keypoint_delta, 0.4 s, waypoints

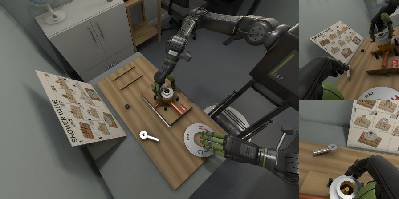R 44 600 353, 20 88 -42, -90 0 -44, 57, tips 15 10 124, 24 82 126, 6 82 125, -10 42 56, -22 42 51. L 225 571 110, -32 89 31, 88 41 -26, 96, tips 15 12 123, 21 -106 124, 4 -106 125, -13 -107 122, -28 -104 102. Camera 720, -6 88 46, 100 7 0

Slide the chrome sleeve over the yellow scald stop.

R500501500488501494514501507t501523497i499487499m500488498r500500500l501500500 L500500500
